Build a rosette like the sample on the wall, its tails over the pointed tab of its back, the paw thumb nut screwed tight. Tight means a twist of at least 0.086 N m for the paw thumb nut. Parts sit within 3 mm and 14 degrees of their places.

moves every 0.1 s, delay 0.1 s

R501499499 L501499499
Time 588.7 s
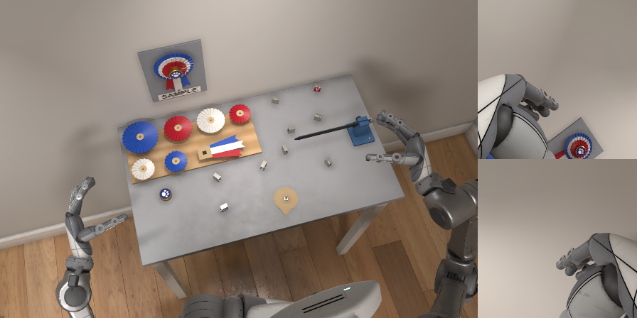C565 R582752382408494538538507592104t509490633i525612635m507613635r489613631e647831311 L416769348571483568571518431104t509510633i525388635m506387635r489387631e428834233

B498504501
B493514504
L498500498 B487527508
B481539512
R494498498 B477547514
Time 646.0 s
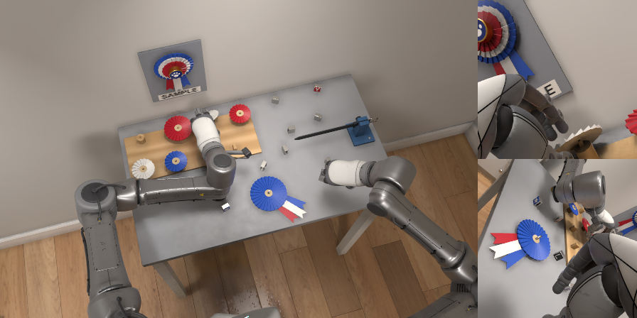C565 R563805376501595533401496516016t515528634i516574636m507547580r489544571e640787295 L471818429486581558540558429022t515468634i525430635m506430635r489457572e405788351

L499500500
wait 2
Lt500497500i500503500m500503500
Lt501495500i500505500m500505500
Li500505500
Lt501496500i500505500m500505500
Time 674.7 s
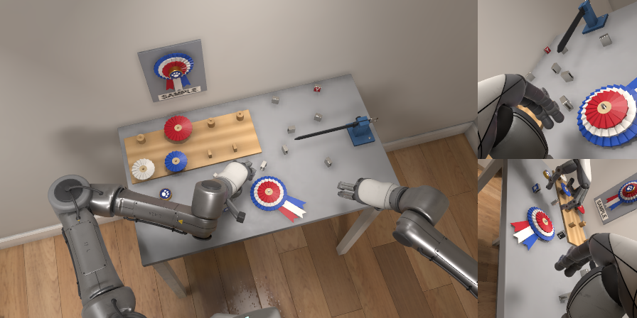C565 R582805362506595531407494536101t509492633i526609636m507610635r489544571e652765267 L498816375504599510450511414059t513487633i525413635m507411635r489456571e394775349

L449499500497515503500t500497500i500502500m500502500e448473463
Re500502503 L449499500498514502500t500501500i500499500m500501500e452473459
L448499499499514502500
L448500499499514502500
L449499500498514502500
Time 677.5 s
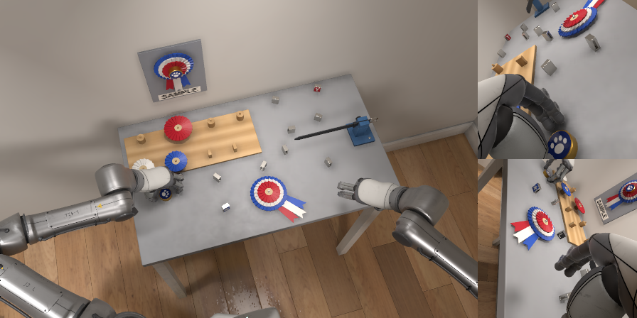C565 R582805362507595531407495536101t509492633i526609636m507610635r489544571e652765267 L442829374500600500414500450052t513483634i525415635m507415635r489456571e354754309

Lt502490500i500511500m500511500
Lt501491500i500509500m500505500
Lt499503500i500504500m500499500
Lt500499500i500499500m500502499
Lt500494498i499501499m500505498r500500498
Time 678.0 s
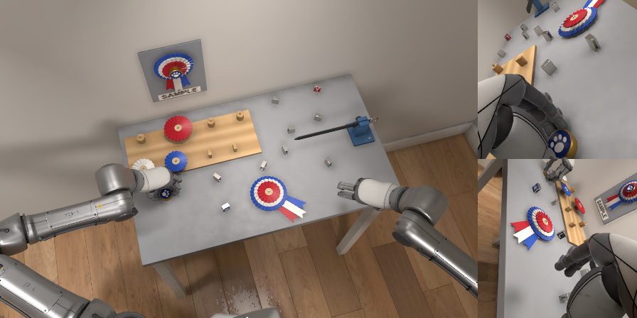C565 R582805362507595531407495536101t509492633i526609636m507610635r489544571e652765267 L442829374500600500414500450033t514475634i526427636m507425636r489456571e354754309

Lt501493499i500500499m500504499r500500497
Li500503500r500500497
L499497499m500503500r500500497
L499494499r500500497
L500489499t500494499m500505499r500500497
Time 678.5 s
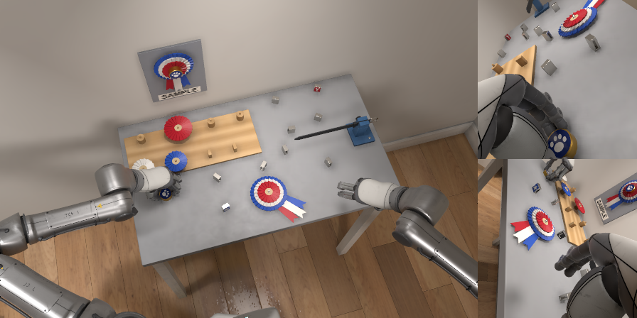C565 R582805362507595531407495536101t509492633i526609636m507610635r489544571e652765267 L442829374500600500414500450032t515474634i526427635m507426635r489456568e354753309

L500487499
L500491500i499503499r500499498
Lt500493499r500499498
L500499499
Lt501493499r500499498
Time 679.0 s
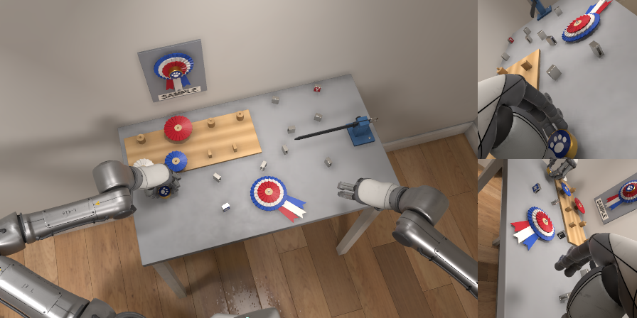C565 R582805362507595531407495536101t509492633i526609636m507610635r489544571e652765267 L442824374500600500414500450031t514474634i525428635m507427635r489456564e354751309

Ri500501500 Lt501493499
Rt501506502i500509497m499503500r500499501
Rt507544504i501522490m499514498r500500520
Rt514580492i502532481m499535491r497524550
Rt518595472i503536473m498546480r493580552
Rt515572465r492609515
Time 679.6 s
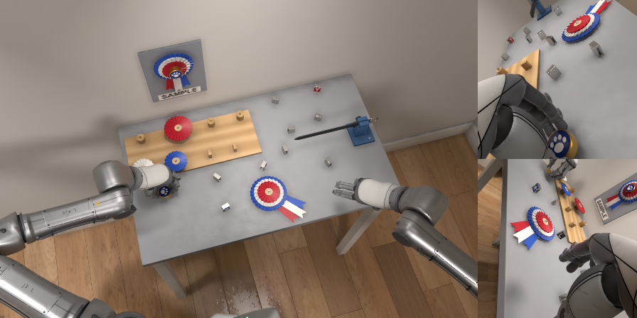C565 R582805362507595531407495536081t515531638i527630626m506626633r489544594e652765267 L442824374500600500414500450031t514474634i525428635m507427635r489455562e354751309

Rm499521484r495587484
Rt502509493i500502498m500506494r500530486
Rt500501499i500495505m500493506r501503497
Rt499496501i501486513m500446524r502469517
Rt499493499i502473520m500395502r505416507
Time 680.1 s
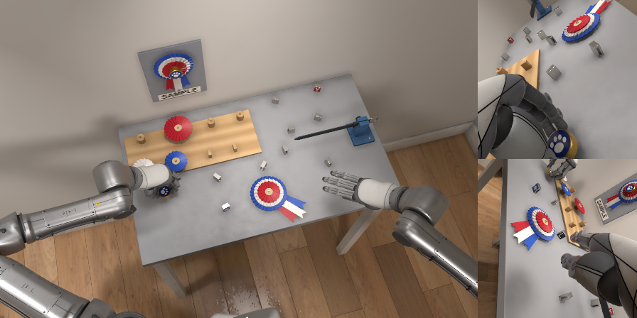C565 R582805362507595531407495536042t529599607i529653607m505661614r482648614e652765267 L442824374500600500414500450031t514474634i525428635m507427635r489455562e354751309

Rt498487497i502472519m501395455r507396465
Rt498488497i501480512m502436438r506426437
Rt499493498r503474447
Rt499496501i500496502
Rt500498500r500501493
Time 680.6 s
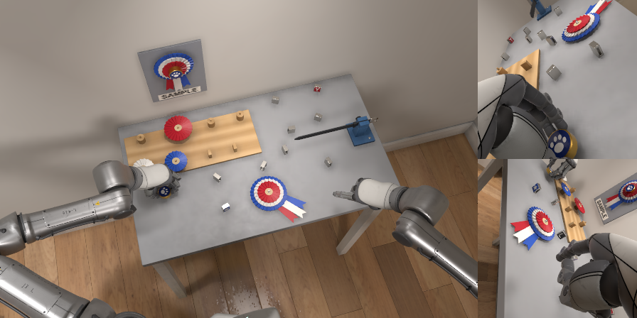C565 R582805362507595531407495536000t528587602i531621630m506543578r489539571e652765267 L442824374500600500414500450031t514474634i525428635m507427635r489455562e354751309

R498499499m500500497r500501495 L500498499
R493495498499499500500i500499500 L502490499500499500500
R486492497498498501500 L505480499500498500500e503489502
R476492497497495503500m500500497 L513473499500493500500e504490505
R468495497494493504500 L522470499500488500500
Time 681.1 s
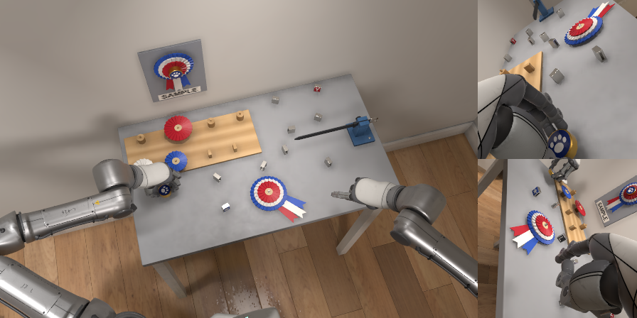C565 R579803361506595530407495535000t527586602i531618631m506543576r490540563e651765270 L443820374500600500414500448031t514474634i525428635m507427635r489455562e354749309

R462499497492490505500 L532474500500485500500
R457503496492488507500m500500497 L540479500500483500500
R459513496492488508500 L545485500500482500500
R465524497492488508500 L546490499500482500500
R475534498492488508500m500500497 L547493499501482500500
